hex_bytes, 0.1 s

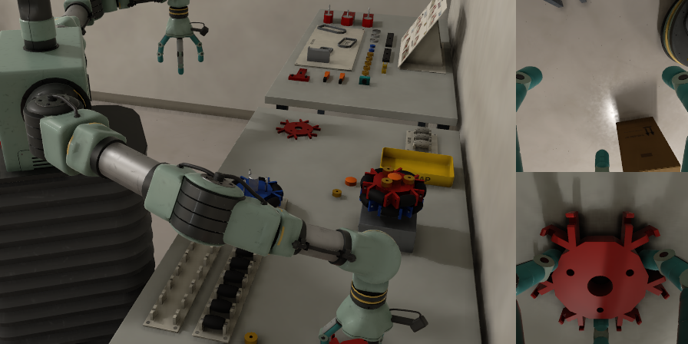R 198 816 751, 0 100 0, -70 0 -71, 85, tips 0 -53 146, 44 24 146, -44 24 146. L -235 652 1843, 0 100 0, 11 0 -99, 133, tips 0 75 147, 64 -37 147, -65 -37 146. Base. Camera 1651, 1 50 87, 100 -2 0

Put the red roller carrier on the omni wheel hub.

7C57E77887FE7FD81D8118008008008008008008008008008008008008008008000F8800800800800800800800800800800800800
